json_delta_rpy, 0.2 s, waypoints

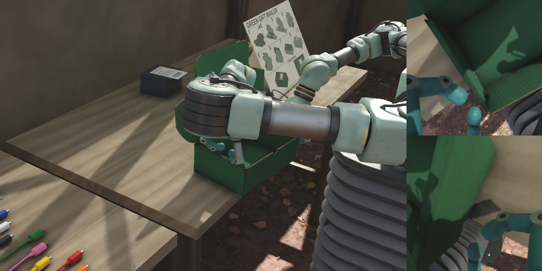R 445 -154 799, 14 48 -87, -24 -83 -50, 84, tips 0 -112 126, 17 10 108, -17 10 108. L 472 112 869, 11 -18 -98, -14 -98 16, 84, tips 0 112 126, 16 -9 108, -16 -10 108. Base. Camera -68 1107 1539, 46 -75 -48, -84 -55 5

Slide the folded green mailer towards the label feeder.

{"right": {"position": {"x": -7.9, "y": -24.3, "z": 10.0}, "rotation": {"roll": -4.5, "pitch": 1.2, "yaw": -0.6}, "thumb": {"thumb_x": 0.0, "thumb_y": 0.3, "thumb_z": 0.2}, "index": {"index_x": 0.4, "index_y": -0.6, "index_z": 0.4}, "middle": {"middle_x": -0.1, "middle_y": 0.0, "middle_z": 0.2}}, "left": {"position": {"x": 3.1, "y": 49.9, "z": -50.0}, "rotation": {"roll": -11.5, "pitch": 7.6, "yaw": 7.3}, "thumb": {"thumb_x": 0.0, "thumb_y": -0.7, "thumb_z": -0.3}, "index": {"index_x": -0.2, "index_y": 0.2, "index_z": 0.9}, "middle": {"middle_x": -0.3, "middle_y": 0.3, "middle_z": -0.1}}, "base": {"forward": 0.0, "left": -0.2, "turn_left": 0.0}}
